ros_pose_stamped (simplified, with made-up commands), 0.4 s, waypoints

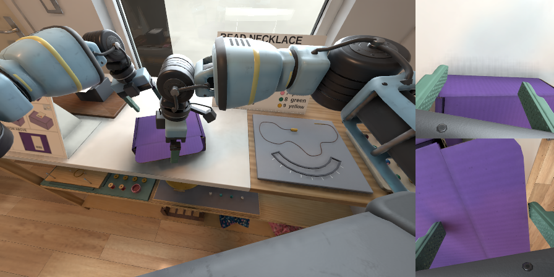R 505 22 912, 8 20 -98, -100 3 -7, 108. L 699 94 924, 10 -25 -96, -7 -97 25, 92. Base. Head -13 49. Camera 205 -17 1260, 64 -14 -76, -22 -98 0
right_pose: {position: {x: 0.5055, y: 0.0221, z: 0.9117}, orientation: {x: -0.694, y: 0.711, z: 0.047, w: 0.099}}
right_gripper: {position: 0.1080}
left_pose: {position: {x: 0.6988, y: 0.0942, z: 0.9237}, orientation: {x: 0.990, y: -0.030, z: 0.053, w: 0.127}}
left_gripper: {position: 0.0915}
base: {forward: 0.0000, left: 0.0000, turn_left: 0.000}
head: {pan: -0.220, tilt: 0.859}

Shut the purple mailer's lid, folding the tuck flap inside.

right_pose: {position: {x: 0.5049, y: 0.0222, z: 0.8938}, orientation: {x: -0.696, y: 0.709, z: 0.030, w: 0.114}}
right_gripper: {position: 0.1078}
left_pose: {position: {x: 0.6910, y: 0.0506, z: 0.8884}, orientation: {x: 0.992, y: -0.024, z: 0.024, w: 0.124}}
base: {forward: -0.0001, left: 0.0001, turn_left: 0.000}
